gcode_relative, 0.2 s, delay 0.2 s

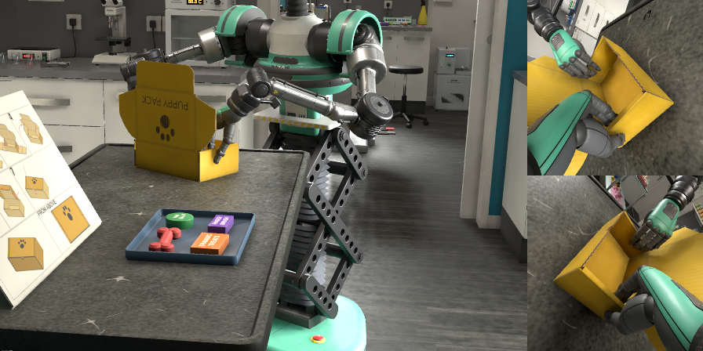R 557 -102 50, 29 0 -96, 4 100 1, 5, tips 15 31 124, 21 50 126, 4 52 124, -13 52 122, -28 51 110. L 561 110 52, 32 -1 -95, 4 100 1, 5, tips 15 -35 124, 21 -54 126, 5 -55 125, -13 -55 121, -28 -53 109. Base. Camera 2000 1317 484, -78 -57 -25, -59 81 2

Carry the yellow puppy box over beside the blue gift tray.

T1 G91 G1 X-3.9 Y-0.8 Z18.8 A0.0 B0.0 C0.1 S0.0
T2 G91 G1 X-4.6 Y-0.6 Z19.2 A0.0 B0.0 C0.0 S0.0
